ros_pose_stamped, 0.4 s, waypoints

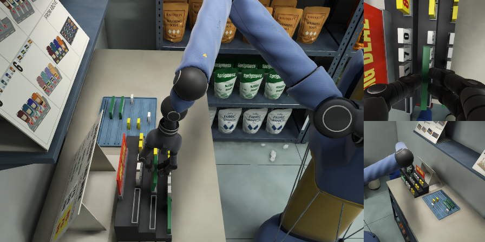R 366 -755 199, 12 -18 -98, -32 93 -21, 7, tips 0 -14 176, 15 15 178, -15 16 178. Base. Camera 947 -506 1037, -69 -20 -70, -32 95 5
pose: {position: {x: 0.3659, y: -0.7545, z: 0.1986}, orientation: {x: -0.167, y: 0.980, z: -0.098, w: 0.045}}
gripper: {position: 0.0071}
thumb: {thumb_x: 0.0000, thumb_y: -0.0143, thumb_z: 0.1765}
index: {index_x: 0.0152, index_y: 0.0150, index_z: 0.1781}
middle: {middle_x: -0.0152, middle_y: 0.0156, middle_z: 0.1778}
base: {forward: 0.0000, left: 0.0000, turn_left: 0.000}

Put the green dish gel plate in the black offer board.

pose: {position: {x: 0.4457, y: -0.7239, z: 0.1775}, orientation: {x: -0.166, y: 0.982, z: -0.082, w: 0.039}}
gripper: {position: 0.0000}
thumb: {thumb_x: 0.0000, thumb_y: -0.0047, thumb_z: 0.1724}
index: {index_x: 0.0152, index_y: 0.0062, index_z: 0.1751}
middle: {middle_x: -0.0152, middle_y: 0.0077, middle_z: 0.1750}
